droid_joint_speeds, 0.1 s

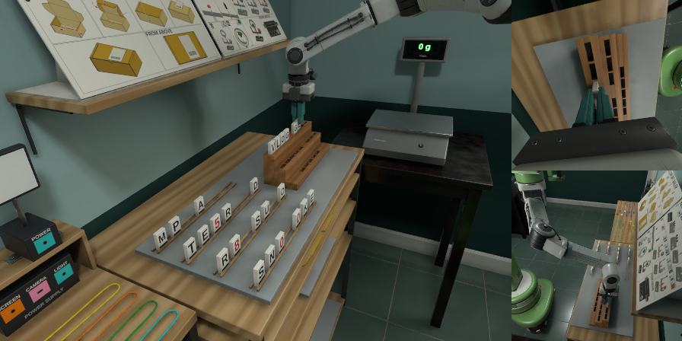R joints 73 91 -118 82 96 -62 -76, 775 -411 146, 0 0 -100, -99 12 0, 9. Torso joints 547. Base. Camera 511 656 520, 33 -83 -46, -94 -35 -4

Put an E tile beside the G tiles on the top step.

[-0.03, -0.03, 0.00, -0.06, 0.00, -0.01, -0.02, 1.00, -0.001, 0.000, 0.000, 0.00]
